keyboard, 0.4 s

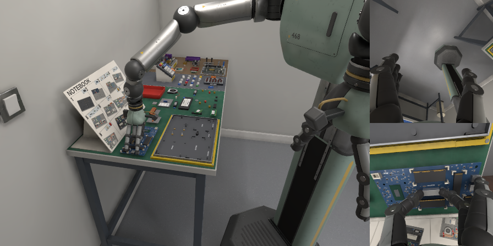R -199 593 849, 0 100 0, -19 0 -98, 30, tips 0 -25 144, 23 90 139, 0 23 146, -23 90 139. L 239 261 283, 0 100 0, -34 0 94, 126, tips 0 76 145, 23 -74 147, 0 -74 147, -23 -74 147. Base. Camera 620, 0 52 85, 100 0 0

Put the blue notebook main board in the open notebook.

R> d1 r27 x15 index 0 -5 3 ring 0 -5 3
